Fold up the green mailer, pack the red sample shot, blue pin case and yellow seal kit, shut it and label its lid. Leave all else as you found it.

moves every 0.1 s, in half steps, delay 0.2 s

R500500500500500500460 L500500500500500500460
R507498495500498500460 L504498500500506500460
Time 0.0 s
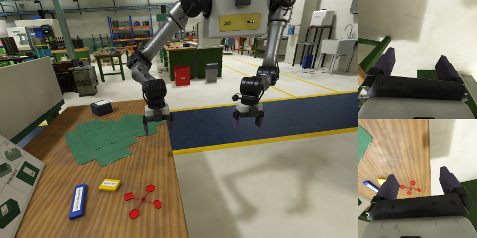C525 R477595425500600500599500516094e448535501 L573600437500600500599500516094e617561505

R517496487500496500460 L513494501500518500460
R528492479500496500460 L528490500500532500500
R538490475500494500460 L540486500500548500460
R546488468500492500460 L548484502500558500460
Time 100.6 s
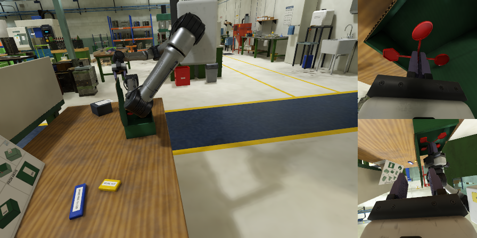C525 R401568561518568429597499524049e455538646 L429609522500600500444500417005e455570445

L500562500
L500556500
L500540500
L500524500
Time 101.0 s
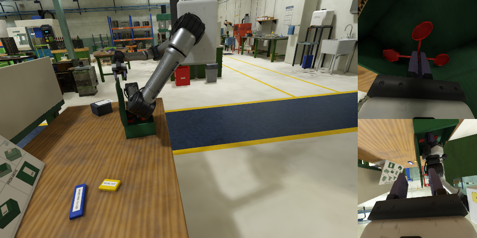C525 R401568561518568429597499524049e455538646 L428622522500600500444500417005e458572446

L500518500
L500516500
hold
L500502500
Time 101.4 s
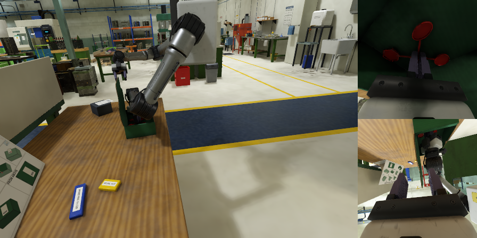C525 R401568561518568429597499524049e455538646 L428629522500600500444500417005e459574447

hold
hold
L500500500500502500540
L500498500500502500540
L500498500500500500540
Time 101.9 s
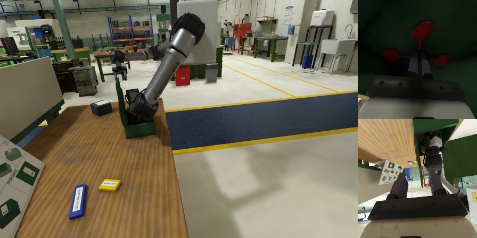C525 R401568561518568429597499524049e455538646 L428630522500600500444500417005e460574447

L500500500500498500540
L500500500500500500540
L500496500500500500540
L500478500
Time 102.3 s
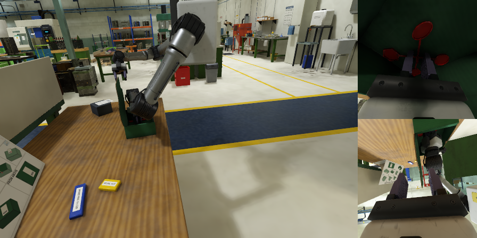C525 R401568561518568429597499524049e455538646 L428630522500600500444500417026e460574447

L500454500
L498426501
L499408498e472476487
L503410490500502500500
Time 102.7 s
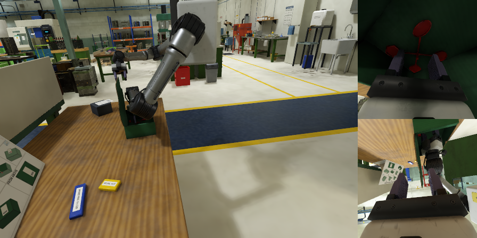C525 R401568561518568429597499524049e455538646 L428625522500600500444500417061e459573446

L509426478500504500500
L523456451499506498500
L534482426499510498500
L543498408500512500500
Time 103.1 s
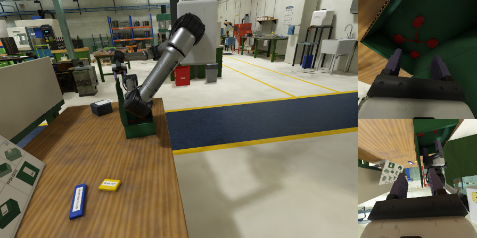C525 R401568561518568429597499524049e455538646 L429606520499600500443500418066e454569442

L544502401500512500500
L546502400499512498500
L544502401499514498500
L544502401500514500500
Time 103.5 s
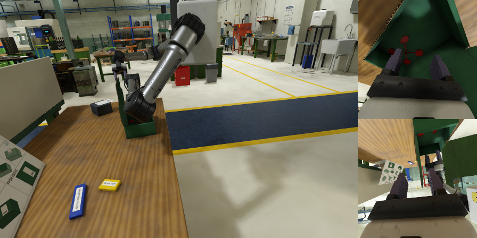C525 R401568561518568429597499524049e455538646 L437604501500600500436500423066e462565423

L544502401500512500500
L544502399500512500500
L537502397499514498500
L525504395497514499500e557420424
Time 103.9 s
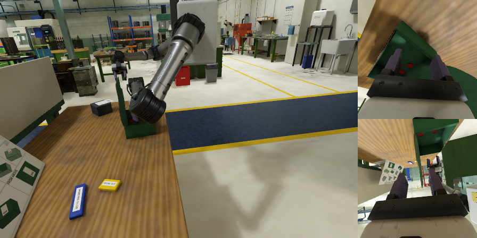C525 R401568561518568429597499524049e455538646 L447604479500600500429500430066e474557402

L512506393500512500500
L495506393500512500500
L480506394500510500500
L465508398500510500500
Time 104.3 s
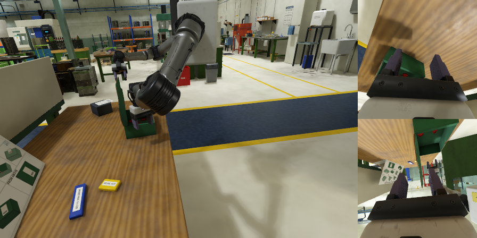C525 R401568561518568429597499524049e455538646 L452605456500600500422500437066e488540385

L457510401500510500500
L453508402500508500500
L451508403498508501500
L451510403498510501500
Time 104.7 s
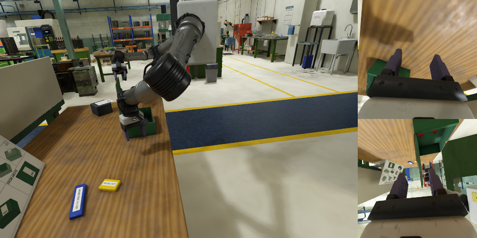C525 R401568561518568429597499524049e455538646 L446607433500600500417500444066e495527378

L451510403500510500500
L451508403500508500500
L451508403500508500500
L451510403498510501500
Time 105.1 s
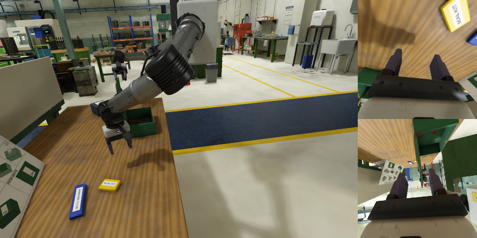C525 R401568561518568429597499524049e455538646 L435609412500600500413501450066e496522376

L451510403499510503500
L451510403501508502500
L451510403500508500500
L453510407498510501500
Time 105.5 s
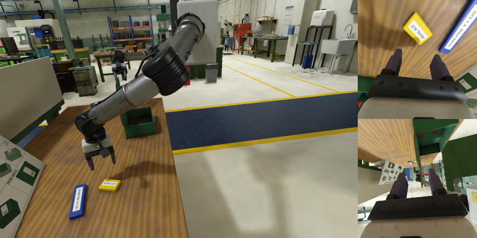C525 R401568561518568429597499524049e455538646 L424611390500600500410500456066e493524377

L455508412498510501500e454522521
L466508430
L476504453498504501500
L487504477
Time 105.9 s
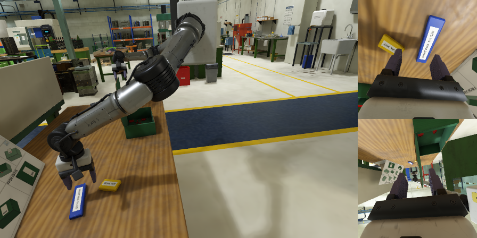C525 R401568561518568429597499524049e455538646 L414613370500600501407500462066e485529381

L494502489
hold
hold
hold
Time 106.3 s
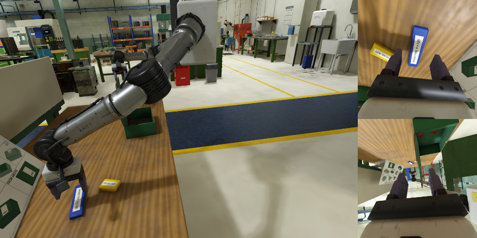C525 R401568561518568429597499524049e455538646 L410614363500600500407500464066e480531384

L497514510
L492528520
L491542529
L491550529
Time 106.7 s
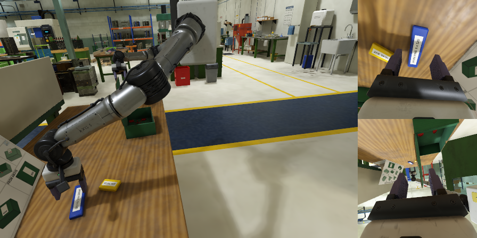C525 R401568561518568429597499524049e455538646 L409615364500600500407500464066e480532384

L493550522
L496544512
L498538505
L501532502
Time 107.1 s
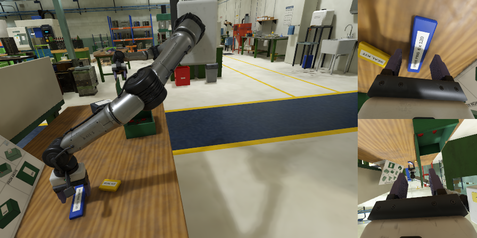C525 R401568561518568429597499524049e455538646 L408626369500600500407500464066e476538388

L501520502
L500506500
hold
hold
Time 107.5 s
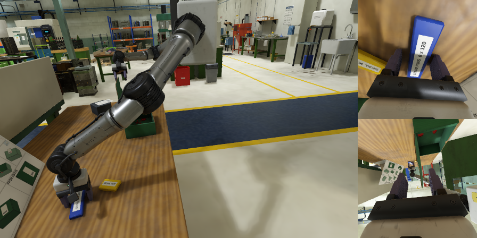C525 R401568561518568429597499524049e455538646 L408631370500600500407500464066e474542392

L500500500500502500460
L500500500500502500460
L500500500500500500460
hold
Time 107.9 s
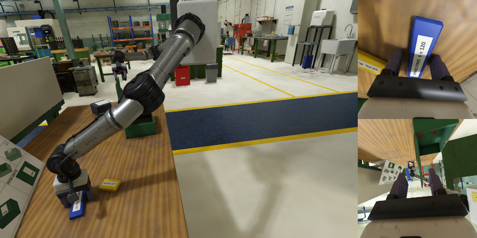C525 R401568561518568429597499524049e455538646 L408631370500600500407500464066e474542392

L500500500500500500460
L500500500500500500460
L500500500500500500460
hold
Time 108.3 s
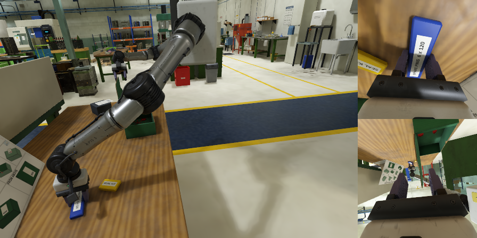C525 R401568561518568429597499524049e455538646 L408631370500600500407500464040e474542392

L500496500
L500478500
L500454500
L501424502
L506404511
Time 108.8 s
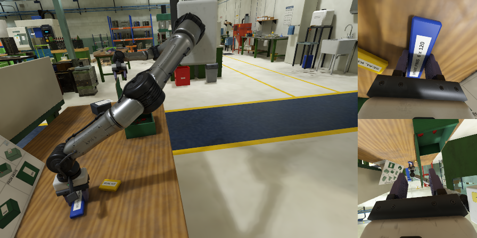C525 R401568561518568429597499524049e455538646 L408630370500600500407500464040e475541391

L518410532e544436456
L532428558
L545458581501502497500
L553482591
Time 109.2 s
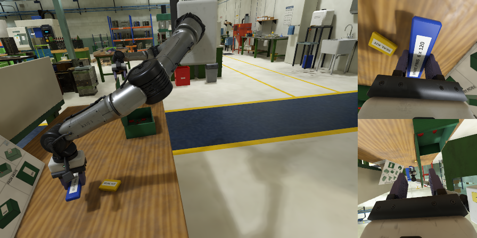C525 R401568561518568429597499524049e455538646 L409612373499600499407499464040e483530382

L555496597502502499500
L555498597
L554498600502502499500
L556498599502504499500
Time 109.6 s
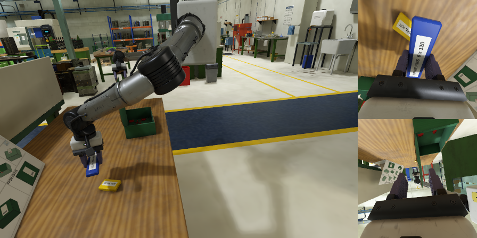C525 R401568561518568429597499524049e455538646 L420606392500600499406500466040e492522377

L556498599
L555498597
L553498598500502500500
L553500598
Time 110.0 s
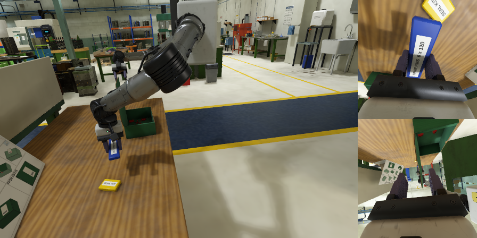C525 R401568561518568429597499524049e455538646 L433605413500600500406500467040e495521376

L553498598502502499500
L553498598e480534516
L544498601499504498500
L532500603
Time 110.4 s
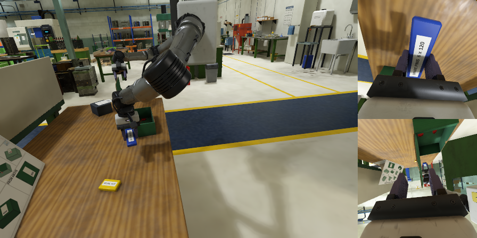C525 R401568561518568429597499524049e455538646 L444605434499600500405499468040e494526378

L516502607502504499500
L500504609
L479506606500504500500
L463508603500504500500
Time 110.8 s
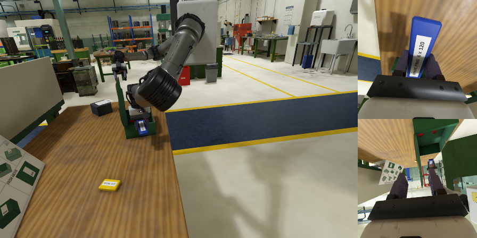C525 R401568561518568429597499524049e455538646 L452605457500600500404500471040e486540385

L454506602500504500500
L451506599500504500500
L452508596500504500500
L455506591501504502500
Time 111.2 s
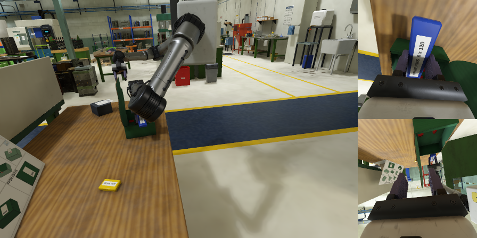C525 R401568561518568429597499524049e455538646 L445607480500600500404500473040e472555403

L465504573e457516567
L477504547500502500500
L487502524
L495500510
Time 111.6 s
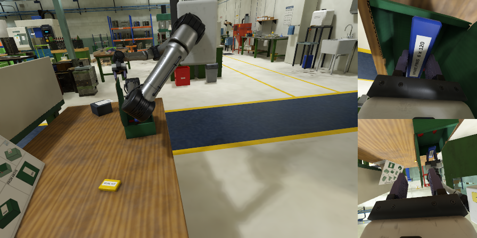C525 R401568561518568429597499524049e455538646 L436608499500600500403500476040e460562421

hold
hold
hold
hold
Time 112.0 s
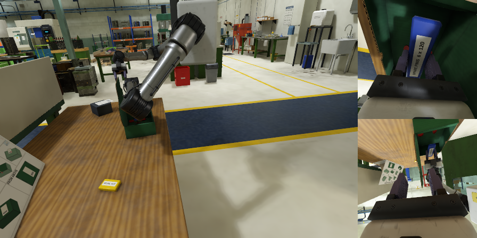C525 R401568561518568429597499524049e455538646 L435608503500600500403500476040e458563425

L493514498
L486532497
L490550497
L496560500
L500560500
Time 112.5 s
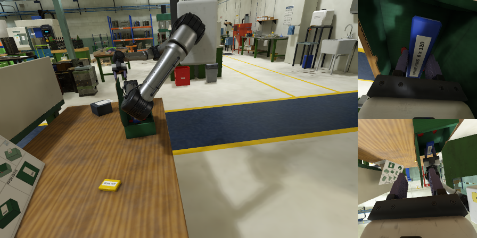C525 R401568561518568429597499524049e455538646 L433613502500600499403500476040e458564425

L500552500
L500536500
L500522500
L500516500
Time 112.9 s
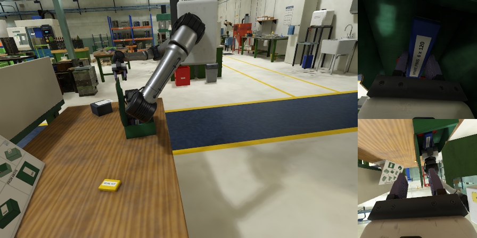C525 R401568561518568429597499524049e455538646 L432626502500600499403500476040e461567427

L500514500
L500508500
hold
hold
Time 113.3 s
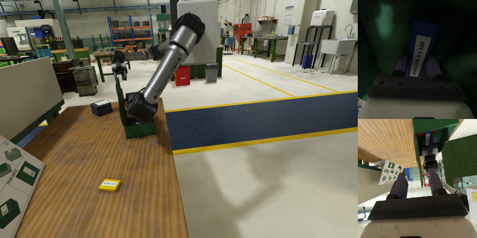C525 R401568561518568429597499524049e455538646 L433629502500600500403500476040e462568428

hold
hold
L500500500500500500517
L500498500
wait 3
L500496500
L500478500
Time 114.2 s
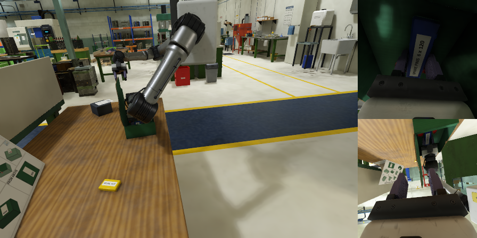C525 R401568561518568429597499524049e455538646 L433629502500600500403500476047e462568428

L500452500
L498422501
L499402498
L505410490500496500500
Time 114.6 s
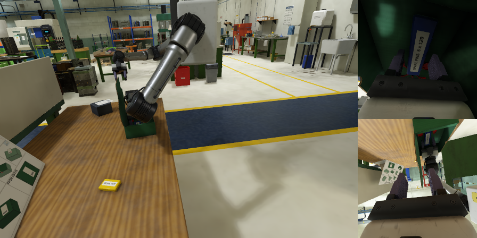C525 R401568561518568429597499524049e455538646 L433624502500600500403500476057e461567427

L514432474500488500500
L531462446500472500500
L544486418499456498500e555484422
L553500400499448498500
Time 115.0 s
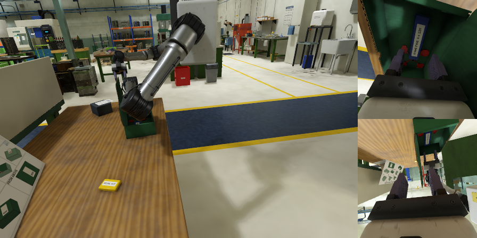C525 R401568561518568429597499524049e455538646 L434605500500600500404500472057e459562422

L555504395500446500500
L554504397500446500500
L550502398500446500500
L539502403500446500500
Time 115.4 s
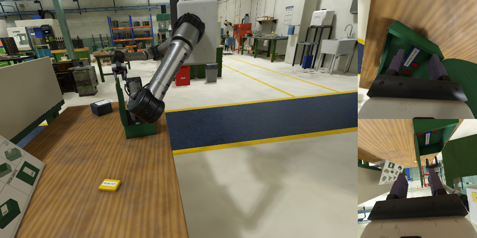C525 R401568561518568429597499524049e455538646 L444604479500600500420500440057e474557403

L524504408500446500500
L507506414500446500500
L490506421500446500500
L473506427500446500500
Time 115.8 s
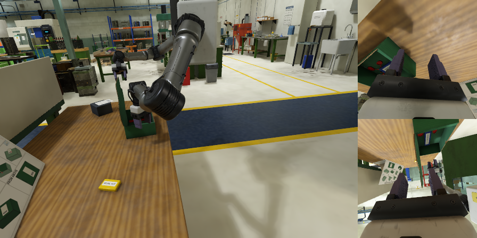C525 R401568561518568429597499524049e455538646 L453604458500600500452500412057e491546387

L458506432499446498500
L441506439500446500500
L429508445500446500500
L422510456500448500500
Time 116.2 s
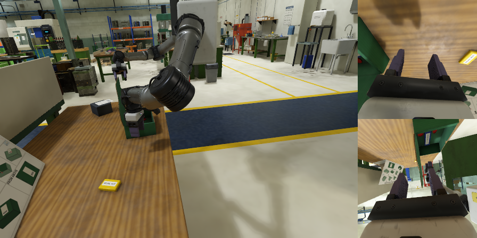C525 R401568561518568429597499524049e455538646 L447606442500600500491500400057e497537381

L417510465500446500500e466524519
L414510476500446500500e458530526
L411510484498446501500
L409512495498446501500
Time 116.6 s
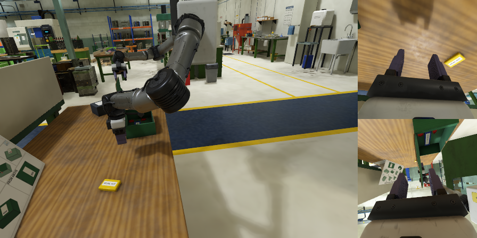C525 R401568561518568429597499524049e455538646 L430608431501600500532500405057e492539383

L407514507499448503500
L406514516499448503500
L408514523500450500500
L425512521500460500500
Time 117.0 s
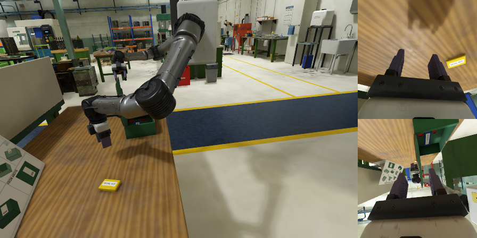C525 R401568561518568429597499524049e455538646 L410611430500600500568500426057e481548392

L447508517498472501500
L473504508498484501500
hold
hold
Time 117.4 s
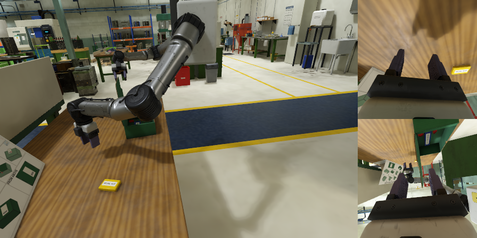C525 R401568561518568429597499524049e455538646 L394613434501600500587500451057e469555404

hold
hold
hold
hold
hold
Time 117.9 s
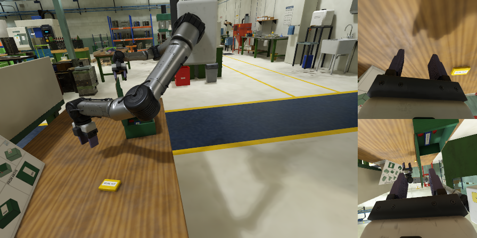C525 R401568561518568429597499524049e455538646 L393613434500600500588500453057e468555405

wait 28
L514500486500496500538
L529500470500492500500
L550500450500488500500
L562498437500484500500
L568498430500482500500
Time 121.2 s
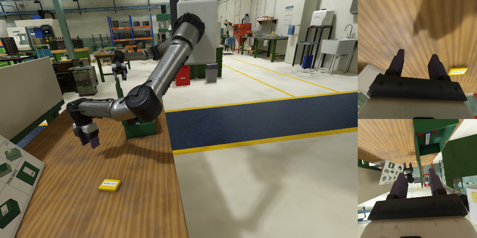C525 R401568561518568429597499524049e455538646 L396613431500600500589500455057e471554402

L570500429500482500500
L571500427500482500500
L571498427500482500500
L570498429500482500500
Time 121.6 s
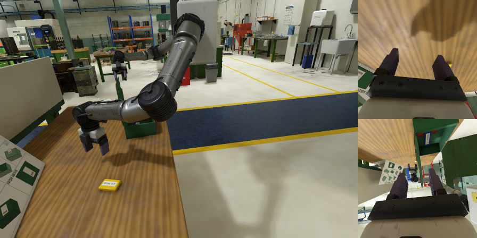C525 R401568561518568429597499524049e455538646 L410613417500600500594500467084e486549391

L565500433500484500500
L552500449500488500500
L534500466500490500500
L517500483
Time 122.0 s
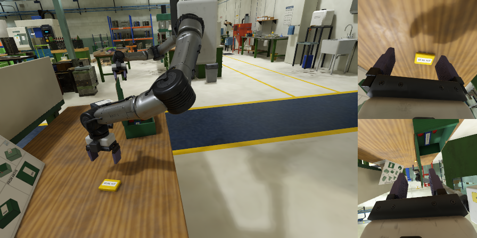C525 R401568561518568429597499524049e455538646 L425613401500600500598500480094e499538381

L506500493
hold
hold
L501512485
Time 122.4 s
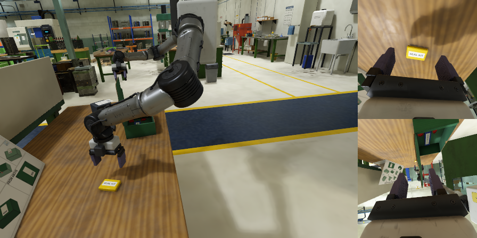C525 R401568561518568429597499524049e455538646 L430613396499600500599500484094e503533378

L500524472500502500500
L501538461500504500500
L499548458500504500500
L498550467
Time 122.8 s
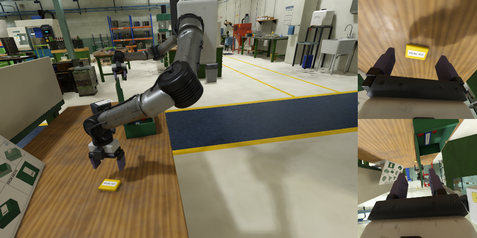C525 R401568561518568429597499524049e455538646 L430615393500600500599500484094e503534379

L499544481500502500500
L499540492
L499536498e491518510
L500520500
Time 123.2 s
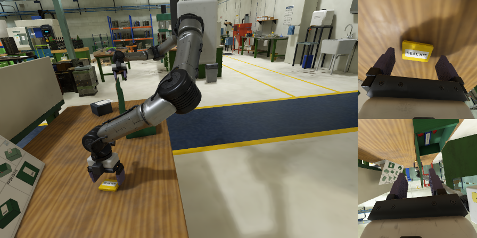C525 R401568561518568429597499524049e455538646 L430625386500600500598500481094e502540382

hold
L500500500
hold
L500498500
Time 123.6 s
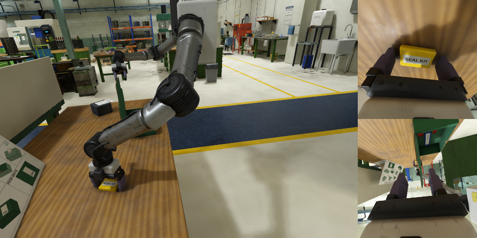C525 R401568561518568429597499524049e455538646 L430630386500600500598500481094e500542383

L500484500
L500466500
L501452502500494500500
L501442508500488500500
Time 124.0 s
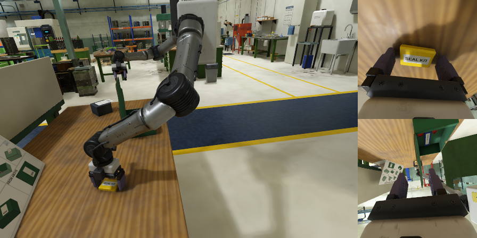C525 R401568561518568429597499524049e455538646 L430629386500600500598500481094e501542382

L499448515500478500500
L499458520500470500500
L499472520502472499500
L499482515502480499500
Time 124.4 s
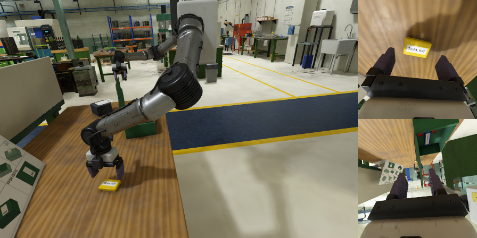C525 R401568561518568429597499524049e455538646 L430618388500600500600500491094e503534379

L500490506500490500500
L501494502500496500500
hold
hold
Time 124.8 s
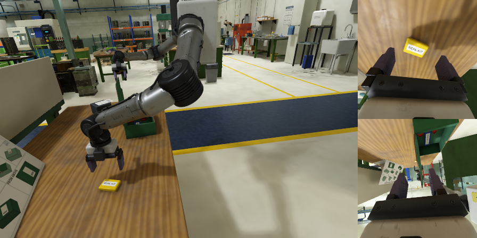C525 R401568561518568429597499524049e455538646 L430613391500600500600500506094e503532378

hold
L500512494500508500500
L500524487500518500500
L500536483500526500500
